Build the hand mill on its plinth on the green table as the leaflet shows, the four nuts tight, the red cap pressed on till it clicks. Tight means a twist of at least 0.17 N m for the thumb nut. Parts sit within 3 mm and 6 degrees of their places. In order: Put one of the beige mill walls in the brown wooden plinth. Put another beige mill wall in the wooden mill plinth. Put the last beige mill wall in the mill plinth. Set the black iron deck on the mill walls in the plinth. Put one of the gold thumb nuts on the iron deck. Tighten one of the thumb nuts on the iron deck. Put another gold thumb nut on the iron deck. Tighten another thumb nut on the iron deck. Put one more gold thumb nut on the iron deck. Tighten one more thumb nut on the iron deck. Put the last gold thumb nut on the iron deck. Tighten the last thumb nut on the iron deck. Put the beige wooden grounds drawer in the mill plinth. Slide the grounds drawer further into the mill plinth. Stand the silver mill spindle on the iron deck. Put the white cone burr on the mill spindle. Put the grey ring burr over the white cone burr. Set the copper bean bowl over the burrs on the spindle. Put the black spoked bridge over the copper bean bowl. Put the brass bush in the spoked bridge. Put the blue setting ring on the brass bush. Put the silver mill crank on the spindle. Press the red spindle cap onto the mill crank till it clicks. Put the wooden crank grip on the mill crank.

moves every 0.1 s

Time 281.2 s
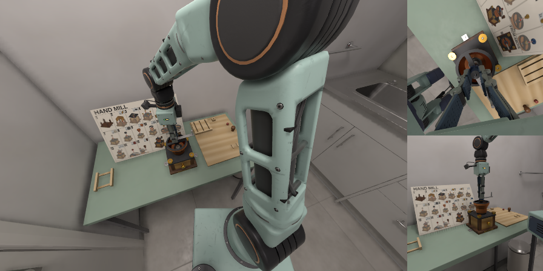C550 R466620345501600501493499600018e513507286

R500501500
hold
hold
R500498500
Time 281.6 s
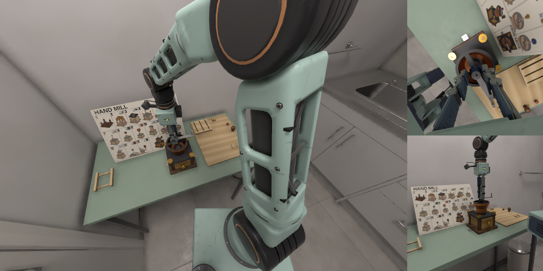C550 R466620345501600501493500600033e513507286

R500491500
R501482502
R507474507500502500500
R515472513500503500500
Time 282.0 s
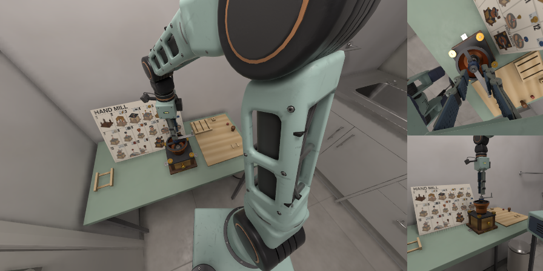C550 R468611347501600501495499600033e515506284

R526479524500505500500
R534491532500507500500e503502507
R539503537500508500500
R539512536500508500500
